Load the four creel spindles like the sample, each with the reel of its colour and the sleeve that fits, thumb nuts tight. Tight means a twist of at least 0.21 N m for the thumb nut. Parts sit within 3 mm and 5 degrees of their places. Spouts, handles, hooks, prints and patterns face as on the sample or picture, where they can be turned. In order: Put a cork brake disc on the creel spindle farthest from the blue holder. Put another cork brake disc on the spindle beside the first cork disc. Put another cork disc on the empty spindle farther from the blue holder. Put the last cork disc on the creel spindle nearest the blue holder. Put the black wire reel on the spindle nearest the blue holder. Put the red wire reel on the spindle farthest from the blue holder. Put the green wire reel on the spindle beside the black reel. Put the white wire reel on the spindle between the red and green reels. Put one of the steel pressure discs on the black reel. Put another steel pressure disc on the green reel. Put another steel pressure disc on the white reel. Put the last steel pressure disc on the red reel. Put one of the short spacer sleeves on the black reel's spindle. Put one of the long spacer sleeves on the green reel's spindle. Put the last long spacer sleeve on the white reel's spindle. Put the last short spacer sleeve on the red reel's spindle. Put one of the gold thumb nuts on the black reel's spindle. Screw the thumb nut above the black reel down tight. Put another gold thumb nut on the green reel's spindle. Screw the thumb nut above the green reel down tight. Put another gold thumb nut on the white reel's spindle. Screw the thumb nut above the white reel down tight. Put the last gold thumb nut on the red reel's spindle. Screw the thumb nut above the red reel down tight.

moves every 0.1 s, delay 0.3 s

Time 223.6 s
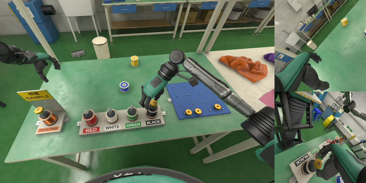C551 R521611325500600500415500447043t507516624i524574625m506574625r490541566l478539560e595578281 L399600359499600500483500401075t515498625i523409625m507409625r490460566l478461559e387560252 E492549

R501500500
R501500496t501504500
R501500488
R497499483t501504500
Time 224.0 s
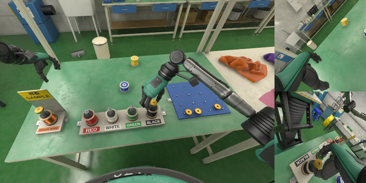C551 R521611325500600500415500447043t514516624i524574625m506574625r490541566l478539560e595577281 L400600359500600500483500401075t515498625i523409625m507409625r490460566l478461559e387560252 E492549

R490499481t502506500
R483499485t502508499
R478500491t500511499
R479500500t497512498
